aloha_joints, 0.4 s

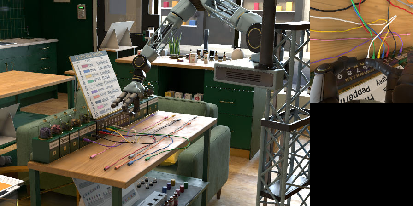R joints 16 66 39 102 -20 24 -83, 658 273 971, -11 44 -89, -24 86 46, 17, tips 0 -22 157, 30 124 157, 0 19 160, -30 123 158. Torso joints 751. Base. Camera -1015 1937 1569, 65 -73 -22, -74 -67 2
[0.276, 1.145, 0.678, 1.789, -0.347, 0.424, -1.443, 0.11, 0.000, -0.022, 0.157, 0.030, 0.124, 0.157, 0.000, 0.019, 0.160, -0.030, 0.123, 0.158, 0.751, 0.000, 0.000, 0.000]

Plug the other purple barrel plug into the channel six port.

[0.246, 1.020, 0.517, 1.828, -0.332, 0.466, -1.293, 0.11, 0.000, -0.021, 0.158, 0.030, 0.125, 0.157, 0.000, 0.020, 0.160, -0.030, 0.125, 0.156, 0.751, 0.000, 0.000, 0.000]
